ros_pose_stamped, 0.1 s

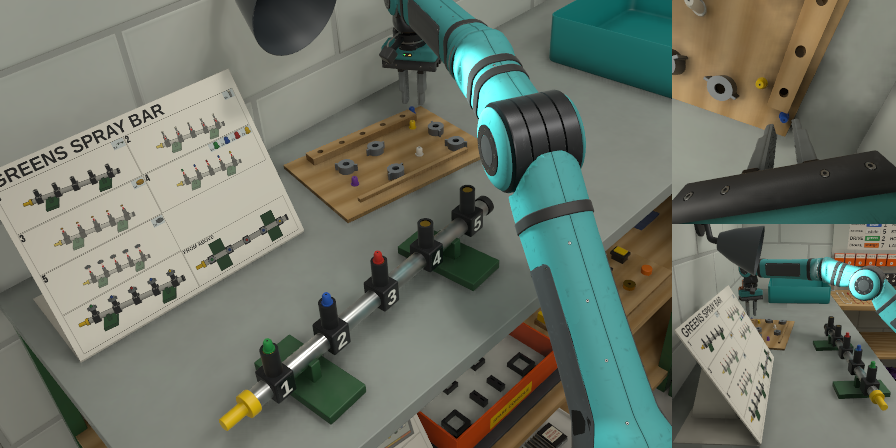R 1013 -291 44, 0 0 -100, 78 62 0, 23. Base. Camera -133 447 782, 72 -33 -61, -49 -87 -10
pose: {position: {x: 1.0131, y: -0.2911, z: 0.0444}, orientation: {x: -0.434, y: -0.901, z: 0.000, w: 0.001}}
gripper: {position: 0.0232}
base: {forward: 0.0000, left: 0.0000, turn_left: 0.000}

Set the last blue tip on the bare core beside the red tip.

pose: {position: {x: 1.0137, y: -0.2891, z: 0.0386}, orientation: {x: -0.434, y: -0.901, z: 0.000, w: 0.001}}
base: {forward: -0.0001, left: 0.0001, turn_left: 0.000}
